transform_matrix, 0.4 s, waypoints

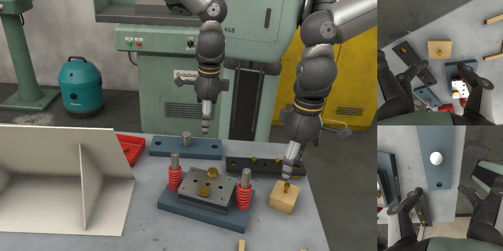R 384 -47 112, 0 -1 -100, -96 -28 0, 73, tips 0 -46 145, 23 102 130, 0 45 147, -23 101 131. L 524 214 127, 1 -1 -100, 97 -24 1, 59, tips 0 46 145, 23 -102 129, 0 -32 147, -23 -103 129. Base. Camera 1183 179 610, -80 -28 -53, -34 94 2
right matrix: 0.275 -0.961 -0.001 0.384 -0.961 -0.275 -0.011 -0.047 0.010 0.004 -1.000 0.112; gripper: 0.073; thumb: 0.000 -0.046 0.145; index: 0.023 0.102 0.130; middle: 0.000 0.045 0.147; ring: -0.023 0.101 0.131
left matrix: 0.241 0.971 0.005 0.524 0.971 -0.241 -0.007 0.214 -0.006 0.007 -1.000 0.127; gripper: 0.059; thumb: 0.000 0.046 0.145; index: 0.023 -0.102 0.129; middle: 0.000 -0.032 0.147; ring: -0.023 -0.103 0.129
base: 0.000 0.000 0.000

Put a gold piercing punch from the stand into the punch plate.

right matrix: 0.275 -0.961 -0.002 0.385 -0.961 -0.275 -0.009 -0.047 0.008 0.004 -1.000 0.112; gripper: 0.074; ring: -0.023 0.104 0.128
left matrix: 0.239 0.971 0.000 0.523 0.971 -0.239 -0.005 0.214 -0.005 0.001 -1.000 0.107; gripper: 0.036; thumb: 0.000 0.031 0.145; middle: 0.000 -0.022 0.147; ring: -0.023 -0.102 0.129
